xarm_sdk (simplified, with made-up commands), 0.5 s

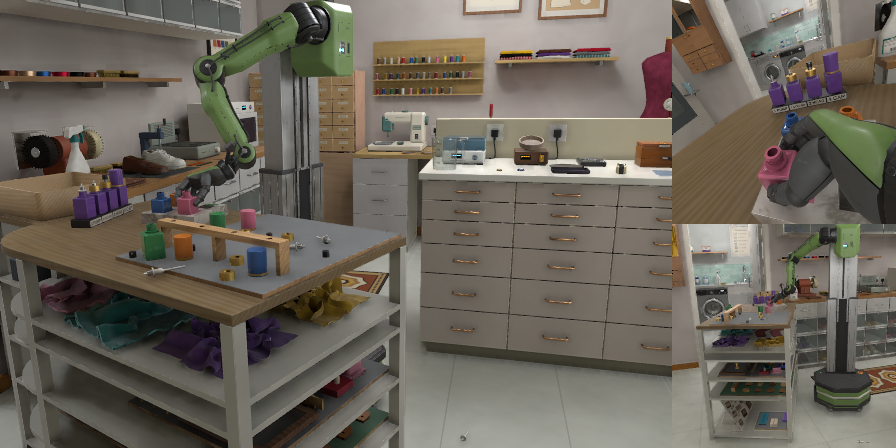R 4 -623 944, 18 -74 -64, -97 -23 0, 39, tips 16 19 124, 24 73 125, 6 73 125, -10 43 56. Base. Camera 1251 -1720 1260, -54 81 -24, 83 55 -2
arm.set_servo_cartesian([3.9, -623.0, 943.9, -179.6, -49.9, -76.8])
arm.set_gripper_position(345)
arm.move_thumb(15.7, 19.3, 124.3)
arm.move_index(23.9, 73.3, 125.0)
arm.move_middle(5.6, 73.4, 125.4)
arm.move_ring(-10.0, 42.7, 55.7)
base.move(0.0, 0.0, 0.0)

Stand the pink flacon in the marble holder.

arm.set_servo_cartesian([4.2, -623.6, 935.1, -179.4, -49.1, -76.9])
arm.set_gripper_position(213)
arm.move_thumb(17.6, 36.2, 121.1)
arm.move_index(22.2, 63.7, 123.2)
arm.move_middle(5.4, 66.5, 123.8)
arm.move_ring(-9.9, 41.8, 56.2)
base.move(0.1, 0.0, 0.0)
